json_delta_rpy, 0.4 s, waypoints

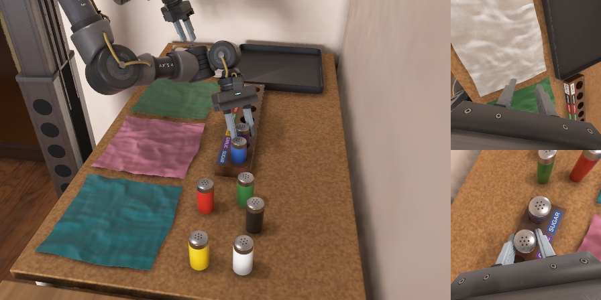R 528 -343 70, 23 -45 -86, -89 -46 0, 39. L 336 162 134, 34 -5 -94, 74 -61 30, 40. Base. Camera 503 -1211 677, -2 80 -61, 100 3 0

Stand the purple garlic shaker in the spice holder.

{"right": {"position": {"x": 0.2, "y": 0.0, "z": -0.1}, "rotation": {"roll": 0.1, "pitch": 0.1, "yaw": 0.0}, "grip": 0.47}, "left": {"position": {"x": 0.4, "y": -0.3, "z": 0.1}}}
